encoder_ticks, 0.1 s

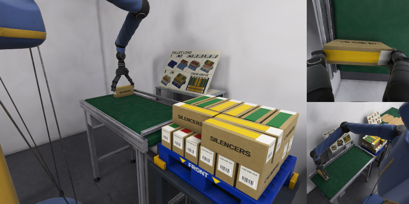R joints 78 18 -108 73 -65 -5 -9, 839 -64 74, 0 0 -100, -90 43 0, 152, tips 0 -96 173, 15 96 174, -15 96 174. Torso joints 915. Base. Camera -343 -879 372, 87 39 -30, 41 -91 -2
2933,2251,817,2873,1303,1988,1946,152,0,-96,173,15,96,174,-15,96,174,915,0,0,2048

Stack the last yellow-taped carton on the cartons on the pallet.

2955,2262,823,2903,1285,1994,1964,152,0,-67,183,15,69,183,-15,74,182,915,0,0,2048
